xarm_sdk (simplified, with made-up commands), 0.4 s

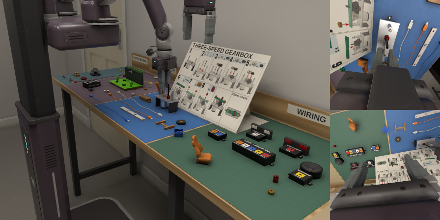R 280 -425 336, 0 0 -100, -1 100 0, 92. L 342 -161 103, 1 -1 -100, -100 0 -1, 17. Base. Camera -378 -1159 464, 55 76 -36, 81 -58 1
right.set_servo_cartesian([280.2, -425.1, 336.3, 179.9, -0.2, -179.7])
right.set_gripper_position(835)
left.set_servo_cartesian([341.6, -160.8, 103.0, -179.6, -0.5, -90.2])
left.set_gripper_position(158)
base.move(0.0, 0.0, 0.0)

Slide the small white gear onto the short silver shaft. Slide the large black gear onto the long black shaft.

right.set_servo_cartesian([284.2, -407.7, 292.2, 179.7, -0.3, -164.7])
right.set_gripper_position(736)
left.set_servo_cartesian([339.5, -144.6, 150.2, -179.5, -0.5, -90.2])
left.set_gripper_position(185)
